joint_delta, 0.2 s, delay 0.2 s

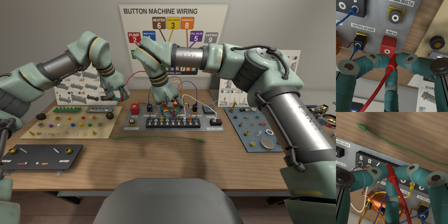R joints 105 6 -90 89 -132 138 136, 467 -17 213, 2 -29 -96, 28 92 -27, 9, tips 0 -14 145, 10 7 145, -9 6 145. L joints 94 40 -76 94 -135 118 146, 579 222 211, 25 -5 -97, -66 73 -20, 9, tips 0 15 145, 9 -6 145, -10 -7 144. Torso joints 308. Base. Head 0 42. Camera 110 2 549, 73 0 -68, 0 -100 0

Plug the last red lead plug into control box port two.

R489407486336495491503492t500507497i485495491m514496493 L407483585421455386644491t500497499i483504491m517503491 B500500500 E500500
